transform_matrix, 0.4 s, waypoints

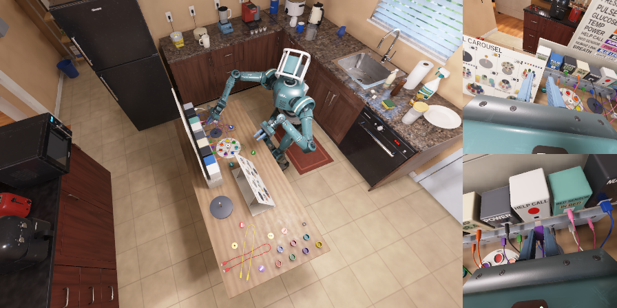R 702 -215 186, 69 -10 -72, -14 -99 1, 17. L 515 263 356, 91 -1 -41, 0 -100 1, 27. Base. Camera 1020 963 1508, -21 -50 -84, -87 49 -8
right matrix: 0.711 -0.140 0.689 0.702 -0.097 -0.990 -0.102 -0.215 0.696 0.006 -0.718 0.186; gripper: 0.017
left matrix: 0.406 -0.004 0.914 0.515 0.003 -1.000 -0.006 0.263 0.914 0.005 -0.406 0.356; gripper: 0.027
base: 0.000 0.000 0.000

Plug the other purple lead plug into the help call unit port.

right matrix: 0.734 -0.134 0.666 0.723 -0.096 -0.991 -0.094 -0.212 0.672 0.005 -0.740 0.137; gripper: 0.000
base: 0.000 0.000 0.001
